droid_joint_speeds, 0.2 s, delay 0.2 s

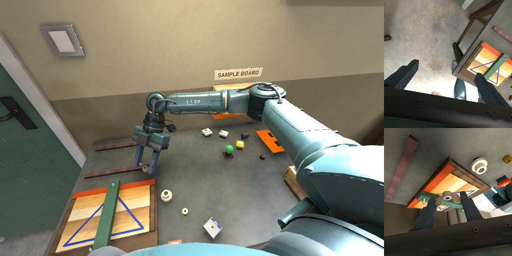R joints 83 32 -91 87 -62 74 104, 440 -48 105, -32 46 -82, -82 -57 0, 47. L joints -35 129 39 92 121 -87 25, 458 349 288, 0 0 -100, 0 -100 0, 110. Torso joints 387. Base. Head -28 39. Camera 105 -41 506, 68 -37 -63, -48 -88 0

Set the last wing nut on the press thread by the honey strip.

[-0.03, -0.92, 0.00, -1.12, 0.03, 0.43, -0.67, 0.66, 0.00, 0.01, 0.00, 0.00, 0.00, 0.00, 0.01, 0.00, 0.000, 0.000, 0.000, 0.00, 0.00, 0.00]
